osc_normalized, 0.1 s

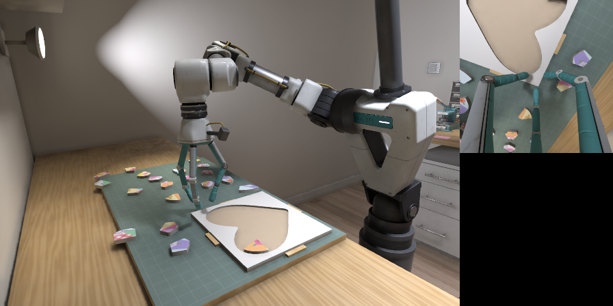R 598 -93 867, 0 4 -100, 100 -2 0, 38, tips 0 -26 199, 22 12 199, -22 12 199. Base. Camera 794 505 1169, -40 -87 -28, -90 43 -3

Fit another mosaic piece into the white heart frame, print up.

[0.045, -0.162, -0.007, -0.012, -0.004, -0.007, 0.56, 0.000, 0.000, 0.000, 0.000, 0.000, 0.000, 0.000, 0.000, 0.000, 0.000, 0.000, 0.000]
